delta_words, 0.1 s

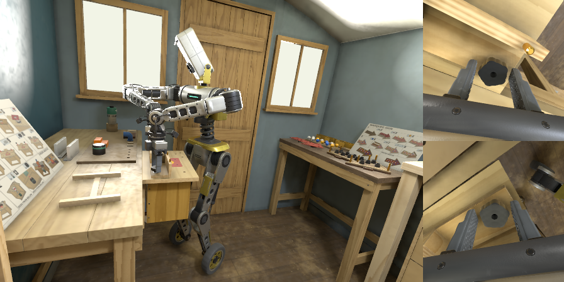R -290 335 1069, 0 100 0, 2 0 100, 48. L -197 335 794, 0 100 0, 52 0 -86, 47. Base. Camera 1251, 2 25 97, 100 -10 0

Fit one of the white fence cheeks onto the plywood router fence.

R left 4 up 20 away 2 ccw 2 L up 24 B500500500
